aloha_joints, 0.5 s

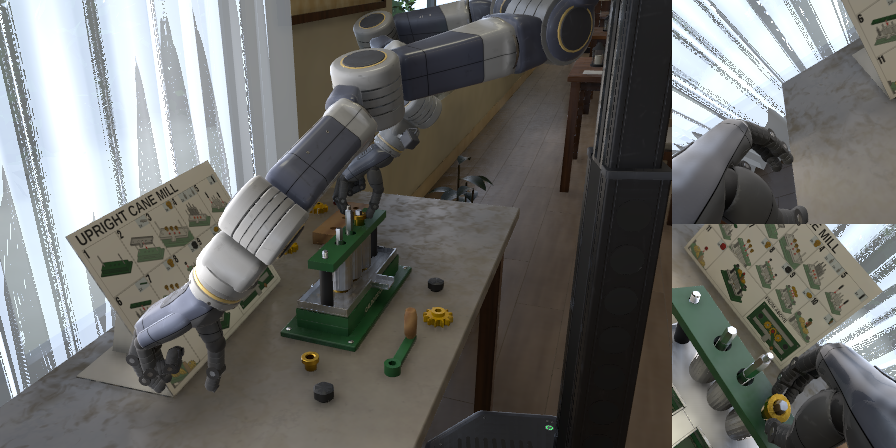R joints 5 78 -116 105 32 -78 109, 387 48 176, 2 0 -100, 99 17 1, 22, tips 15 28 124, 24 65 125, 6 65 125, -10 43 56, -22 42 51. L joints 36 78 98 34 -51 -67 -84, 519 636 192, 0 0 -100, -100 0 0, 45, tips 15 -17 125, 24 -76 126, 6 -76 125, -10 -41 66, -21 -39 59. Torso joints 678. Base. Camera 241 1200 622, 15 -91 -37, -99 -15 -3
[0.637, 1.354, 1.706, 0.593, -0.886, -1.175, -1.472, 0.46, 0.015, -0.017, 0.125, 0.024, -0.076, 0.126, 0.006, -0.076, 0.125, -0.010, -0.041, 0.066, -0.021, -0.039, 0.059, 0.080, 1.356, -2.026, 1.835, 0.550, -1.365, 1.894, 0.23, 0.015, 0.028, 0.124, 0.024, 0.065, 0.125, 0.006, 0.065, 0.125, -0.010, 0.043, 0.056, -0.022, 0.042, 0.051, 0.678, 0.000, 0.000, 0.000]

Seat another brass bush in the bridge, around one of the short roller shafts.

[0.636, 1.354, 1.706, 0.592, -0.887, -1.175, -1.472, 0.47, 0.015, -0.017, 0.125, 0.024, -0.076, 0.125, 0.006, -0.077, 0.125, -0.010, -0.040, 0.066, -0.021, -0.039, 0.059, 0.077, 1.335, -2.048, 1.813, 0.525, -1.347, 1.905, 0.33, 0.015, 0.022, 0.124, 0.024, 0.071, 0.125, 0.006, 0.070, 0.125, -0.010, 0.043, 0.056, -0.021, 0.042, 0.051, 0.679, 0.000, 0.000, 0.000]
